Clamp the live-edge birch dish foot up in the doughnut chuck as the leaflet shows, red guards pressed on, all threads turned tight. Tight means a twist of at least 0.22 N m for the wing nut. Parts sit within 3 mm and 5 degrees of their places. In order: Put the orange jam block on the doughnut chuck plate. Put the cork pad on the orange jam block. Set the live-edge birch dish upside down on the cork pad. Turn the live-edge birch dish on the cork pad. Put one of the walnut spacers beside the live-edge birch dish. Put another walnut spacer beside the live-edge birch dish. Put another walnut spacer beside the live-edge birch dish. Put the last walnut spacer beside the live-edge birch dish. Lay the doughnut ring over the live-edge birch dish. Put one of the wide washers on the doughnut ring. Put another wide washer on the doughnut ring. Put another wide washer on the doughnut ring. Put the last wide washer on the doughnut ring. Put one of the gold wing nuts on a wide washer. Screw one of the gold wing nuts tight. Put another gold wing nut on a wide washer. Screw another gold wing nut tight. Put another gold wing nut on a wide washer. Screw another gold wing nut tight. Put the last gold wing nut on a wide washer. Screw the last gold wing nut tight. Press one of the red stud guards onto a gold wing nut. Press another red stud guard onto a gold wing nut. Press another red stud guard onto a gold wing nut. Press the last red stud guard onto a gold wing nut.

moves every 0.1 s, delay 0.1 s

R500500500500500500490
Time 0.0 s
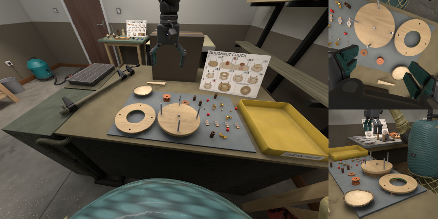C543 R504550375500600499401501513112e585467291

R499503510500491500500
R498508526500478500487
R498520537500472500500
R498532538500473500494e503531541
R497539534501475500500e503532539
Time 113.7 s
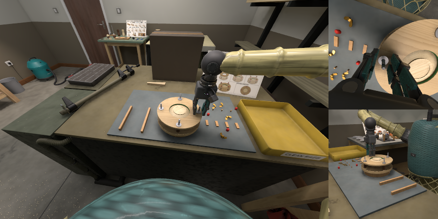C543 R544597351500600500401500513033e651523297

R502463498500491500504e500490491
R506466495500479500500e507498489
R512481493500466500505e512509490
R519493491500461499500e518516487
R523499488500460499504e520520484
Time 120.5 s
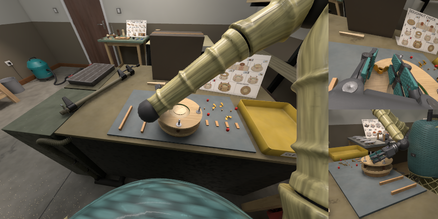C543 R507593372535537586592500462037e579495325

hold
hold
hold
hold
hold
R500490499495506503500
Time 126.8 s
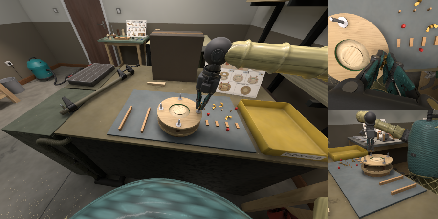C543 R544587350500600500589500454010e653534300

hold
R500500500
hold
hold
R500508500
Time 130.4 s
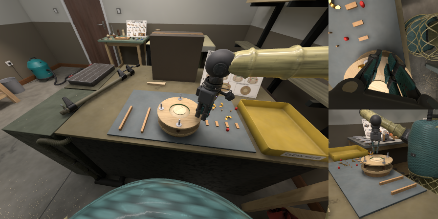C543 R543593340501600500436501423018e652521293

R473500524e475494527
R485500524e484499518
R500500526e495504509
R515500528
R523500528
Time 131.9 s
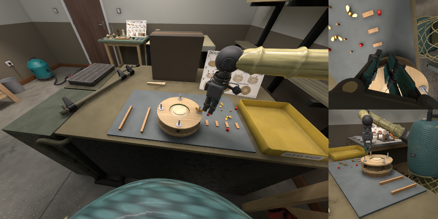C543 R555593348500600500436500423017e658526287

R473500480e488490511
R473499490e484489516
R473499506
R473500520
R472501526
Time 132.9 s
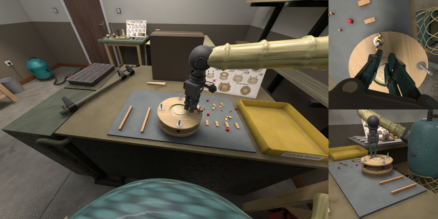C543 R534594354500600499436500423017e642520305

R525500518e513508491
R526500506e517508485
R527500490e521507478
R528500478e524507472
R527499475e524508471
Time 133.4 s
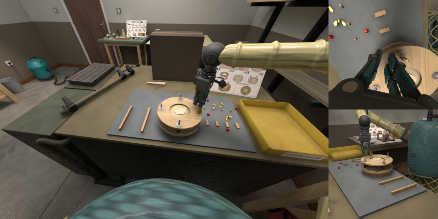C543 R547593360500600500436499423018e650524298

R522500476
R506500475
R489500472
R477500471e496493503
R474500473
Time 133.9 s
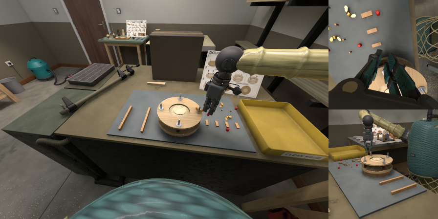C543 R554593346500600500436500423017e658525287

R474500484
R473500497
R471500512e478492526
R471500523e476495530
R474500526
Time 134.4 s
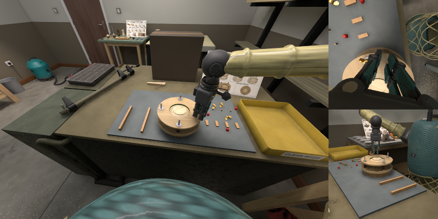C543 R540594341501600500436500423017e650520296

R480500524
R496499525
R513500527e504508501
R523500529e511512497
R525500527e511511495
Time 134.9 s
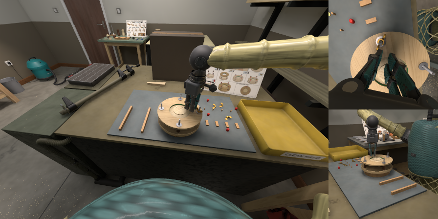C543 R535594355500600499436500423017e643519305

R525500514e514508489
R526500499e519507482
R528499485e523507476
R527500476e524508472
R524500474e523507472
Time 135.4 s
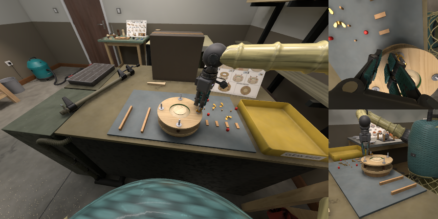C543 R549594359500600500436500423018e651525297

R517500475e518506476
R500500475e508500488
R484500473e498494499
R475500472e492490505
R473500474e490489507
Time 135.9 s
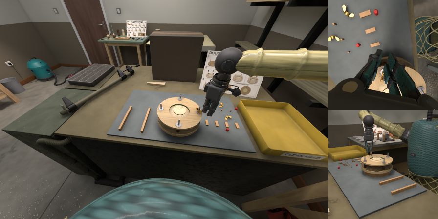C543 R553594345500600500436500423017e658526288

R474499488e485489514
R473499504e480489522
R471500517e476491528
R471500524e474493529
R476500525
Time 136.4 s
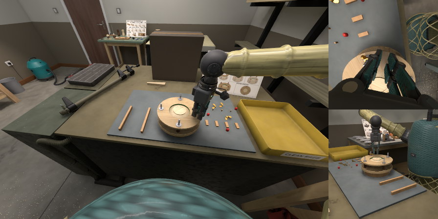C543 R539594342501600500436500423018e649520297

R484500525
R497500529
R507500531e499507507
R508500521
hold
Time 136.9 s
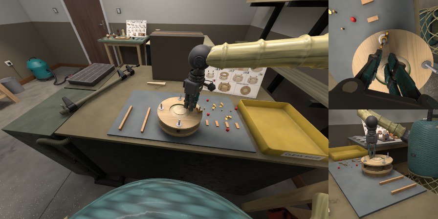C543 R533594357500600499436500423018e641519306

hold
hold
R509500494500507500500
R518500486500512500500
R521499480500509500500
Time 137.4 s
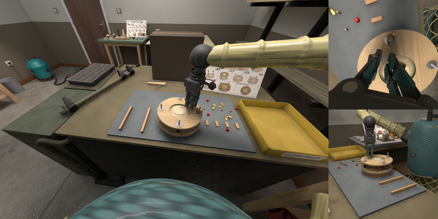C543 R536594358500600499433500426018e642520305

R519499481500506500496e519505479
R513500487500520500500e512501484
R506501494500537500500e502491490
R501500498499547500500e496485493
R499499499499552500500
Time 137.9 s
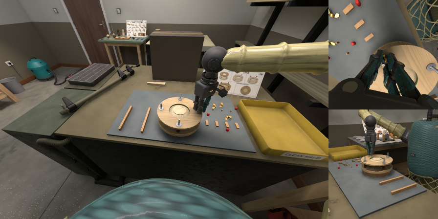C543 R544594350500600500411500455014e649519295

R499499500500553500500e493481493
R499499500500553500500
R499499500499553501500e492482493
R499499500500554501500e492482492
R500499500500554500500
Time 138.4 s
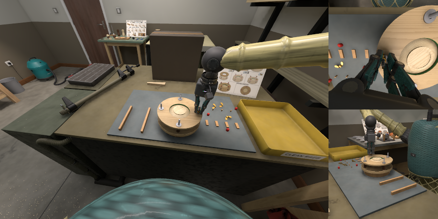C543 R544594350500600500413500550014e645509292

R499499500500554500497e487478492
R499499500500547500508
R500499500500527501500
R500499500500509500500
hold
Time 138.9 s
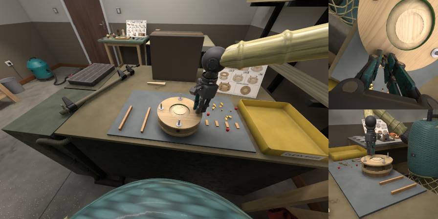C543 R544594350500600500478500597016e640499288

R500499500500502500500
hold
hold
R500499500500501500519
hold
R499500500
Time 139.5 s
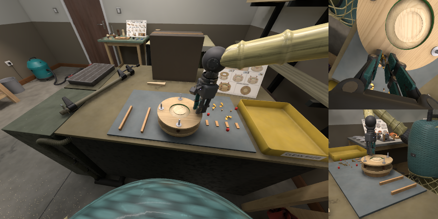C543 R544594350500600500479500598028e640498287

hold
hold
hold
R502480500500496500500e504499494
R506463501500490500506e509499487
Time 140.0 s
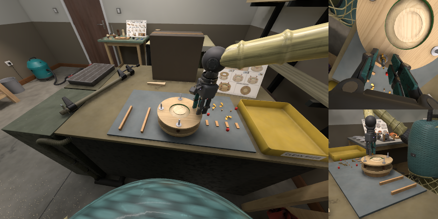C543 R544594350500600500480500598035e639498288

R519466502500479500500e518509484
R533480505500468499507e528522484
R546493509500463499500e535532483
R553501509500461499504e536536482
R555509509500461499500e535539481
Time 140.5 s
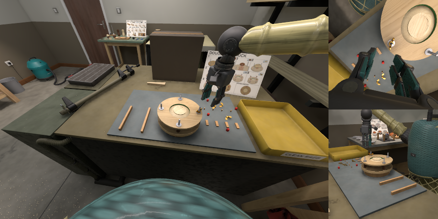C543 R557581352500600500439500580045e651506279

R555516509500462499504e531539481
R553524509500462499500e527537482
R550528508500462499500e524536484
R544535507500462499500e520535487
R537542507500462498500e516532491
